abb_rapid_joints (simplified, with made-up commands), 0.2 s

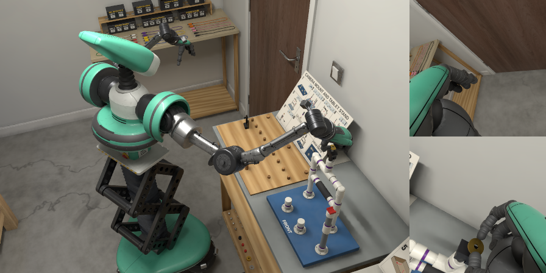R joints -20 76 84 64 63 -94 -12, 260 -777 378, 13 8 -99, 82 -58 6, 9, tips 17 29 107, 18 63 107, 7 44 65, -10 42 57, -22 41 52. L joints 65 35 -37 109 43 -104 42, 533 157 307, 0 0 -100, -100 0 0, 96, tips 15 12 123, 21 -106 124, 4 -106 125, -12 -107 122, -28 -104 102. Torso joints 285. Base. Camera -707 -1075 1298, 55 51 -66, 63 -77 -7
T_ROB_R: MoveAbsJ [-19.5,75.8,83.9,64.1,62.5,-94.3,-11.8], v10, fine, tool0;
T_ROB_R: g_MoveTo 9.4;
T_ROB_R: Set_thumb [17.4,28.9,106.7];
T_ROB_R: Set_index [18.5,62.7,107.3];
T_ROB_R: Set_middle [6.6,44.1,64.6];
T_ROB_R: Set_ring [-9.7,42.0,57.2];
T_ROB_R: Set_little [-21.7,41.3,52.4];
T_ROB_L: MoveAbsJ [64.9,34.7,-36.5,108.9,42.6,-104.4,42.0], v10, fine, tool0;
T_ROB_L: g_MoveTo 96.0;
T_ROB_L: Set_thumb [15.1,12.0,123.1];
T_ROB_L: Set_index [21.1,-105.7,124.2];
T_ROB_L: Set_middle [4.0,-106.2,125.3];
T_ROB_L: Set_ring [-12.5,-106.9,121.5];
T_ROB_L: Set_little [-28.1,-104.4,102.2];
Set_torso [285.3];
Set_base [0.0,0.0,0.0];

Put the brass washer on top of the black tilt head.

T_ROB_R: MoveAbsJ [-19.5,75.4,83.5,64.4,62.6,-93.9,-11.8], v10, fine, tool0;
T_ROB_R: g_MoveTo 5.2;
T_ROB_R: Set_thumb [17.2,30.9,105.0];
T_ROB_R: Set_index [19.1,58.2,105.1];
T_ROB_R: Set_middle [6.6,44.3,65.3];
T_ROB_R: Set_ring [-9.8,41.3,57.6];
T_ROB_R: Set_little [-21.1,40.5,52.2];
Set_base [-0.1,0.1,0.0];
